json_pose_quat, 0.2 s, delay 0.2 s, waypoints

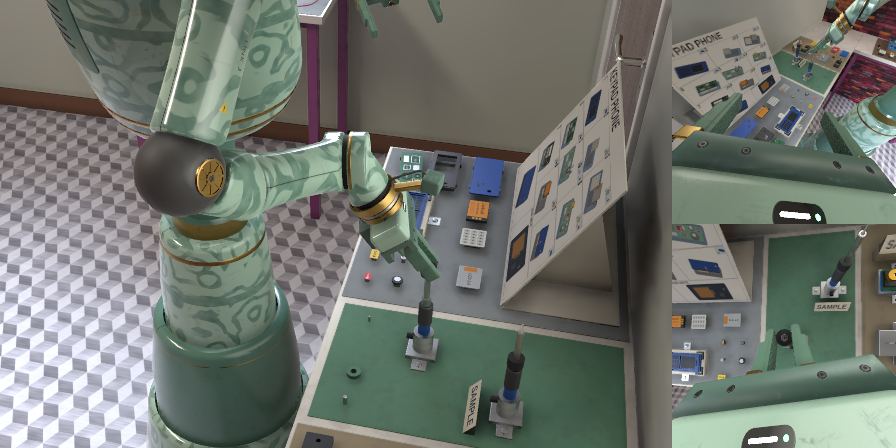R 208 -336 168, 50 -26 -83, -46 -89 0, 21. L 428 120 306, -14 -90 -41, -97 21 -13, 110. Base. Camera -324 -1104 952, 36 71 -61, 89 -45 0
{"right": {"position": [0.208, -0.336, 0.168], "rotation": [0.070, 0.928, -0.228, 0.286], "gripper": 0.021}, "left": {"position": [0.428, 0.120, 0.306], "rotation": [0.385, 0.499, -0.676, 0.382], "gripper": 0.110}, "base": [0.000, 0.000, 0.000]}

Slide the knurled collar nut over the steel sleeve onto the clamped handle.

{"right": {"position": [0.205, -0.338, 0.167], "rotation": [0.069, 0.928, -0.228, 0.285], "gripper": 0.013}, "base": [0.000, 0.000, 0.001]}
